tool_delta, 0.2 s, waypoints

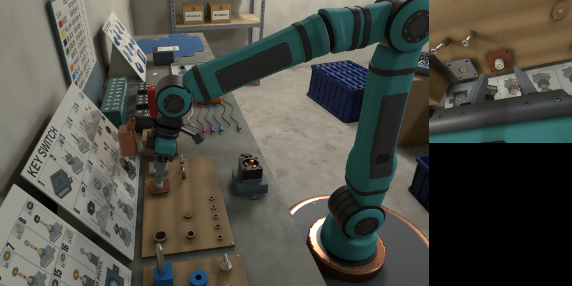R -158 536 698, -26 97 -4, 16 0 -99, 54. Camera 596, -1 54 84, 100 1 0

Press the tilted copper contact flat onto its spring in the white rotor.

R506500522501500501476
